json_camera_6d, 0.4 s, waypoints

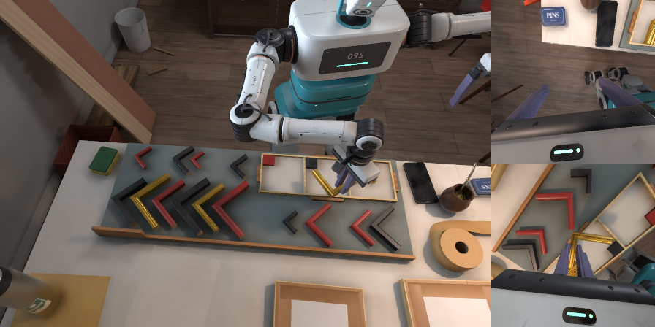R 288 69 982, 0 53 85, -50 -74 46, 15. L 710 -201 1017, 1 53 85, -99 14 -8, 128. Base. Camera 975, -1 -53 -85
{"right": {"position": [0.288, 0.069, 0.982], "rotation": [-0.866, 0.426, -0.260, -0.500, -0.735, 0.458], "gripper": 0.015}, "left": {"position": [0.710, -0.201, 1.017], "rotation": [0.166, 0.838, -0.519, -0.986, 0.145, -0.081], "gripper": 0.128}, "base": [0.000, 0.000, 0.000]}

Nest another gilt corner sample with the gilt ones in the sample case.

{"right": {"position": [0.391, 0.029, 1.010], "rotation": [-0.362, 0.794, -0.489, -0.932, -0.304, 0.197], "gripper": 0.010}, "left": {"position": [0.710, -0.201, 1.017], "rotation": [0.166, 0.838, -0.520, -0.986, 0.144, -0.082], "gripper": 0.128}, "base": [0.000, 0.000, 0.000]}
